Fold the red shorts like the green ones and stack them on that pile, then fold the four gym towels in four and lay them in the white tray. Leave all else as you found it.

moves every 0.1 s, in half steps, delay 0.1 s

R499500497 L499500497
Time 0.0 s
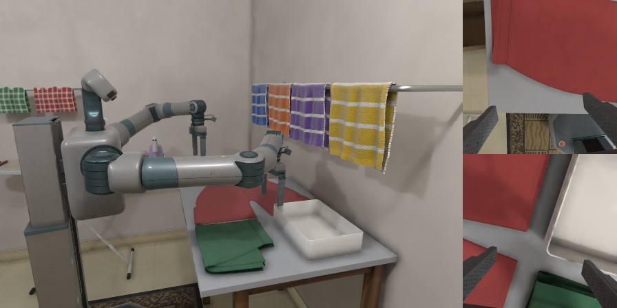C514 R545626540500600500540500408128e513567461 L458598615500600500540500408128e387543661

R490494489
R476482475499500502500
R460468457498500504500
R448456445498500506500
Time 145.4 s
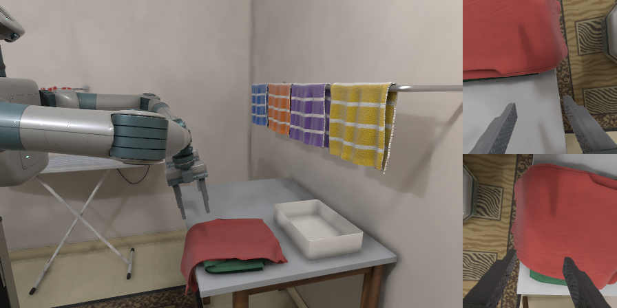C514 R471610471517599504596483524070e456528386 L459610522517599504404517477070e402527589

hold
hold
R490504498501498492500 L491504496501502492500
R484508497504498485503 L484508491502502486503
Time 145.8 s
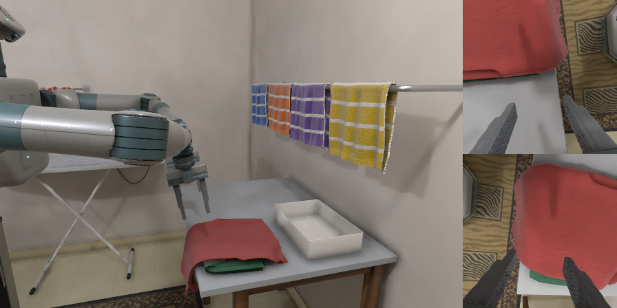C514 R471610471517599504596483524070e456528386 L459611522517599504404517477070e403527589

R475514498507496479500 L478512486505504478500
R470514498508496475503 L475514483505504474500
R468516497509496473500 L474516480506504470500
R467518497511494470500 L472516479507504468500
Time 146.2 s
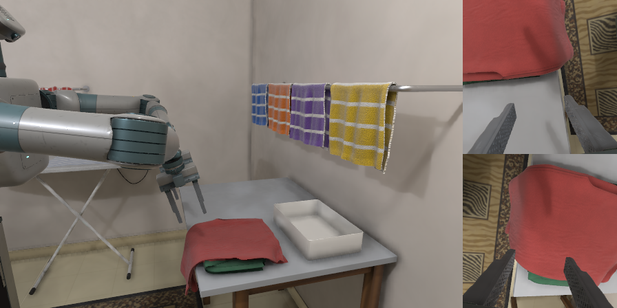C514 R468612471529595508592470525074e456529384 L456612520529595506407530480073e401529591

R467520497512494468500 L472518479506506466500
R467520497512494466503 L472518479507506464504
R466520498511494464500 L470520478508506462500
R466520498513494460500 L471520477508506460503
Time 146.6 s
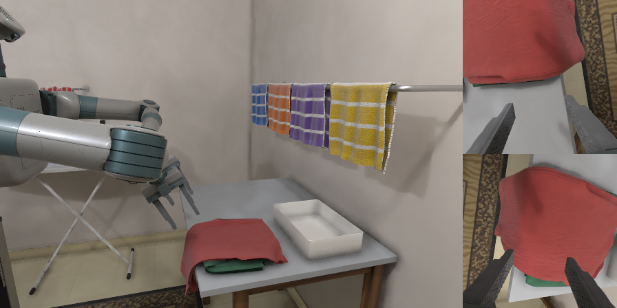C514 R463615471546588515584452525077e455535382 L451615517548587508414549484077e400535591

R468522499513492460500 L475520476507508457500
R470522498516492459503e488562512 L477520477507508457500e497566481
R477522499516494459500 L481522479508506456500e498570480
R478522499516496457500 L483522480506504455500
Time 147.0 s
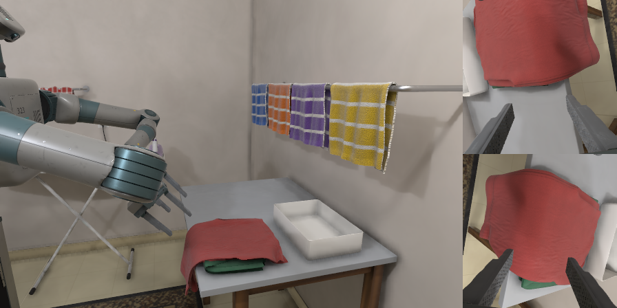C514 R457619471565573523569431524080e453546384 L447619514568573509428569490079e399546589

R481522498517498455500 L484522482507504453500
R482524497517498455500 L484522482507502453500
R482524497517498455500e467588510 L486522483507500453500e478594469
R482522497517500455500e459596500 L485522480505500452500e465600470
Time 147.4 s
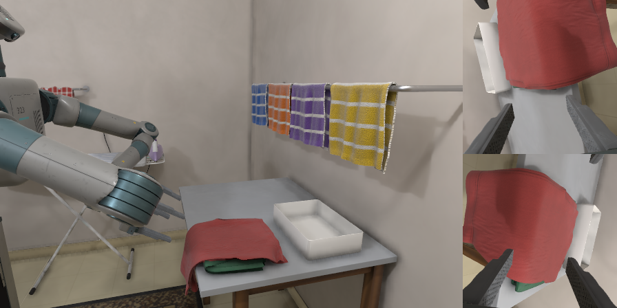C514 R455623470580552530548414518080e450559386 L445622511585552510449586494079e398561584

R482522497516500457500e449600491 L486522483505500452500e452602475
R485522496516500457500e444596484 L486522483506500455500e445598476
R485524496516500457500e442590482 L486522483506500455500e442592477
R485524496517500460500e442584482 L487524486506500457500e443584476
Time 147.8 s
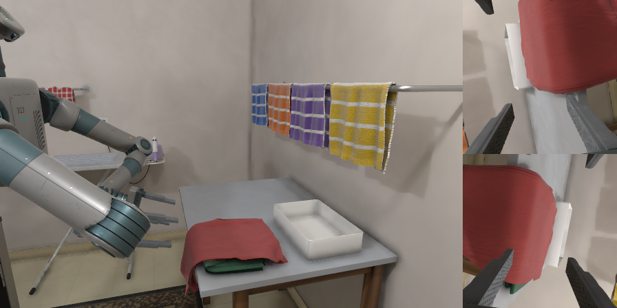C514 R452626470590527534525404510080e441576386 L443626508596527512473596497079e390578579

R486524496517500461500e442576484 L488524486506502457500e442576477
R488522497516500463500e442570484 L490524487507502459500e443570476
R488522497513500464500e444562484 L490522489506502461500e445564476
R488522497512498466500e443558486 L491522490504500465500e448558473
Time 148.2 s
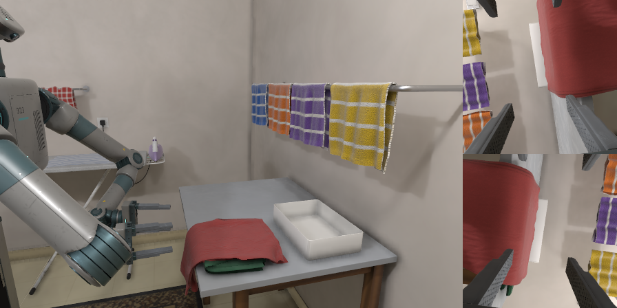C514 R450630469594502535502400500080e431591384 L441630506599502512498600500079e380593575

R490520498512498468500e446552488 L493520491505500467500e450552474
R493518497511498470500e449546491 L493520491504500469500e455546474
R494518498511500474500e456540496 L495518491505500474500e461540475
R496516498509500480500e464532502 L496516494503500477500e471530477
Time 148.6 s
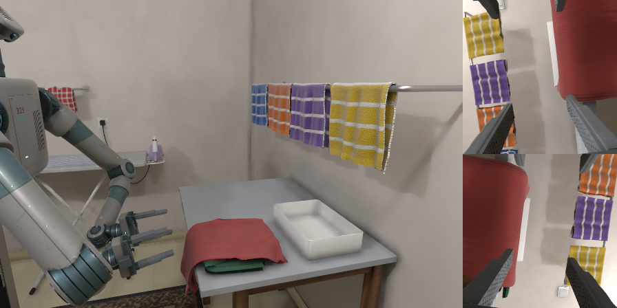C514 R449633469592482535483402494080e421601382 L440633504598482512518598502079e371603570

R496512498506500487500 L499512497502500486500
hold
hold
hold
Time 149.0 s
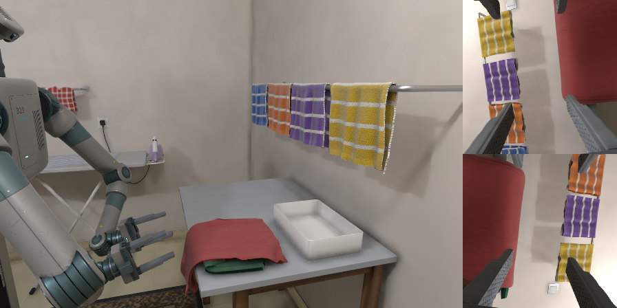C514 R448635469590474534476403491080e416605382 L440635504596474512526597503079e367607566

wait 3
L498502499
hold
hold
R500504500 L498504499
R500510500e503508499 L498510499e500506504
R498520499e503518499 L498522499e500518504
R498532499e503532499 L498534499e500530504
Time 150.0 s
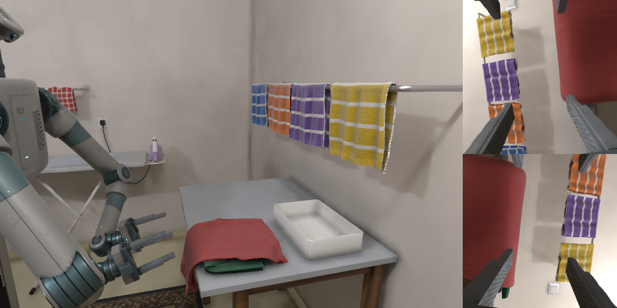C514 R449636469590474534476403491080e416605382 L440636504596474512526597503079e367608566

R498544499e503542499 L497544501e502540505
R498556499e500550500 L497554501e501548503
R498566499e497556503 L498564499e500554500
R497564501e499556502 L498564499e499554497
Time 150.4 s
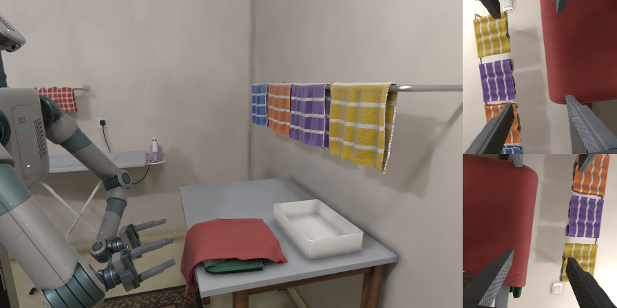C514 R448644469590474534476403491080e416612382 L440644504596474512526597503079e367614566

R497558501e502552501 L498560499e500552500
R500554500e503550499 L498556499e501550503
R500554500e503550499 L498554499e501550503
R500556500e503550499 L500556500e501550503
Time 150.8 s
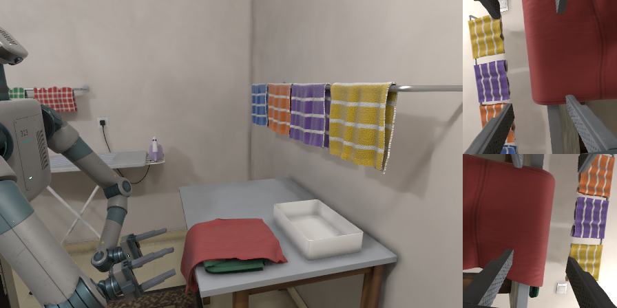C514 R448653469590474534476403491080e415622383 L440653504596474512526597503079e367624565

R498554499e503550499 L500554500e502548505
R498554499e503550499 L500554500e503550503
R498552499e503550499 L498552499e502548505
R498550499e505548498 L498550499e502548505
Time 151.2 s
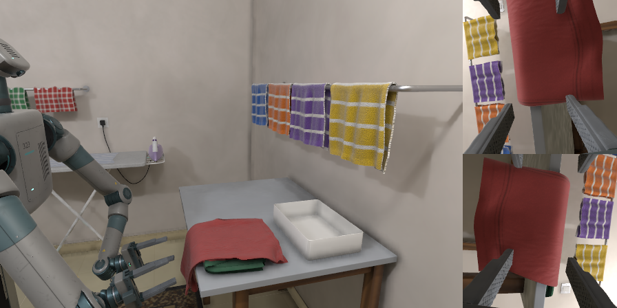C514 R448663469590474534476403491080e415631383 L440663504596474512526597503079e367633565

R498552499e503550499 L498552499e502548505
R498554499e503550499 L497554501e503550503
R500554500e503550499 L498554499e503550503
R500552500e504550500 L498554499e503550503
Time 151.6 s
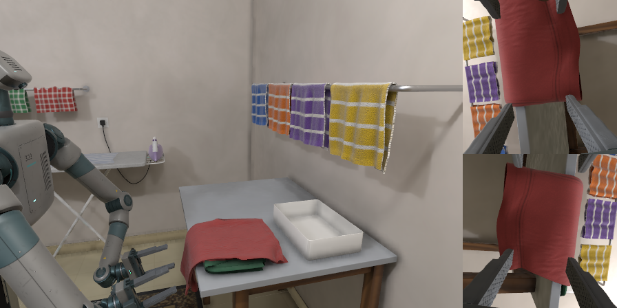C514 R448672469590474534476403491080e415640383 L440672504596474512526597503079e367642565

R500552500e504550500 L500552500e502550505
R498554499e503552499 L500554500e500550504
R498556499e503552499 L500556500e501550503
R498554499e503552499 L498554499e501550503
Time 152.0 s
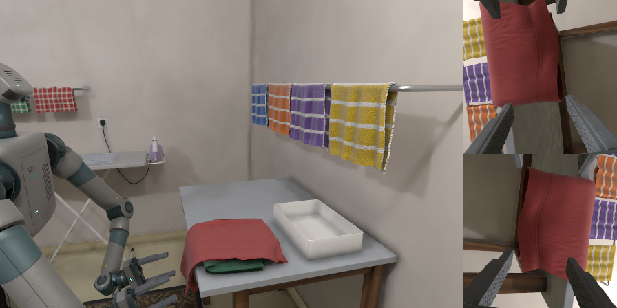C514 R448681469590474534476403491080e415649383 L440681504596474512526597503079e367651565

R498554499e503550499 L498554499e503550503
R498552499e503550499 L498552499e502550505
R500550500e505548498 L498550499e502548505
R500544500e508546497 L498544499e503546508
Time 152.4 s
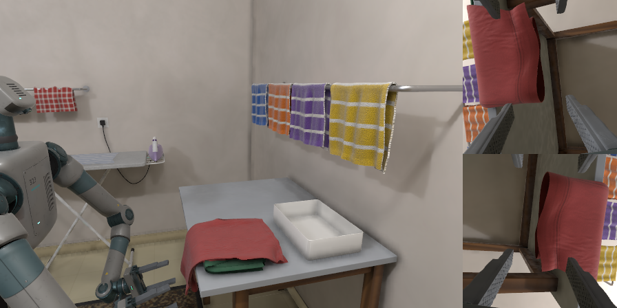C514 R448690469590474534476403491080e415658383 L440690504596474512526597503079e367660565

R500534500e508538497 L500534500e505536509
R498522499e505524498 L500522500e505524509
hold
hold
